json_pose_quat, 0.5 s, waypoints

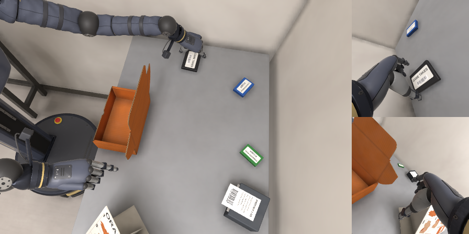R 528 -195 1031, 29 10 -95, 90 29 31, 72, tips 15 -13 123, 15 106 124, 6 44 74, -10 40 66, -21 39 60. L 727 426 857, 2 34 -94, -100 7 0, 67, tips 15 9 124, 15 -102 124, 6 -44 74, -10 -40 66, -21 -39 60. Base. Camera 762 -294 1732, -5 41 -91, 98 18 2
{"right": {"position": [0.528, -0.195, 1.031], "rotation": [0.091, 0.580, 0.799, 0.127], "gripper": 0.072, "thumb": [0.015, -0.013, 0.123], "index": [0.015, 0.106, 0.124], "middle": [0.006, 0.044, 0.074], "ring": [-0.010, 0.040, 0.066], "little": [-0.021, 0.039, 0.060]}, "left": {"position": [0.727, 0.426, 0.857], "rotation": [0.125, -0.672, 0.721, 0.118], "gripper": 0.067, "thumb": [0.015, 0.009, 0.124], "index": [0.015, -0.102, 0.124], "middle": [0.006, -0.044, 0.074], "ring": [-0.010, -0.040, 0.066], "little": [-0.021, -0.039, 0.060]}, "base": [0.000, 0.000, 0.000]}

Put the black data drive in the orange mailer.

{"right": {"thumb": [0.015, -0.012, 0.123], "ring": [-0.010, 0.041, 0.067]}, "left": {"position": [0.726, 0.426, 0.816], "index": [0.015, -0.102, 0.125]}}
